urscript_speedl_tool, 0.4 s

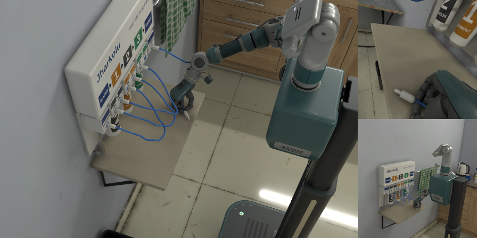R 29 1441 1128, 12 96 -27, -90 0 -44, 0, tips 18 36 106, 19 55 108, 6 44 74, -10 40 66, -21 39 60. Camera 1436, 1 80 60, 100 -1 0

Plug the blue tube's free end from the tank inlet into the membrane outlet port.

speedl(in_tool([0.006, 0.001, -0.023, -0.01, 0.00, 0.02]), a=5)
rq_move(255)
set_thumb([0.004, 0.024, -0.013])
set_index([0.006, -0.021, -0.015])
set_middle([0.000, 0.000, 0.000])
set_ring([0.000, 0.000, -0.005])
set_little([-0.001, 0.000, -0.003])
